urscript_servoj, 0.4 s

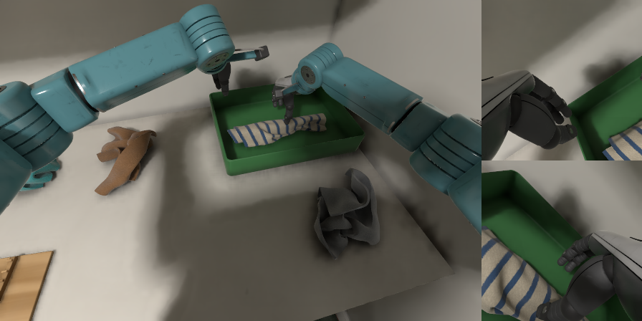R joints 80 17 -69 56 51 -57 25, 704 -121 75, 0 0 -100, 97 25 0, 64, tips 15 7 124, 21 86 125, 4 87 125. L joints 88 13 -74 79 34 -82 80, 664 42 184, 17 -12 -98, -95 -27 -13, 13, tips 15 -33 124, 21 -61 125, 4 -61 125. Torso joints 251. Base. Head 0 52. Camera 166 0 519, 62 0 -78, 0 -100 0
servoj([1.3941, 0.2885, -1.2003, 0.9715, 0.8861, -0.9955, 0.4355]) # right
rq_move(84) # right
set_thumb([0.015, 0.007, 0.124]) # right
set_index([0.021, 0.086, 0.125]) # right
set_middle([0.004, 0.087, 0.125]) # right
servoj([1.5410, 0.2326, -1.2972, 1.3800, 0.5982, -1.4393, 1.4008]) # left
rq_move(221) # left
set_thumb([0.015, -0.033, 0.124]) # left
set_index([0.021, -0.061, 0.125]) # left
set_middle([0.004, -0.061, 0.125]) # left
set_torso([0.251])
set_base([0.000, 0.000, 0.0000])
set_head([0.0000, 0.9008])

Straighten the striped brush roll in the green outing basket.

servoj([1.3400, 0.2967, -1.2117, 1.0073, 0.8294, -0.9504, 0.4873]) # right
rq_move(83) # right
set_thumb([0.016, 0.007, 0.124]) # right
servoj([1.5236, 0.2970, -1.2685, 1.4377, 0.6596, -1.4502, 1.3625]) # left
rq_move(192) # left
set_thumb([0.015, -0.028, 0.124]) # left
set_index([0.021, -0.066, 0.125]) # left
set_middle([0.004, -0.066, 0.125]) # left
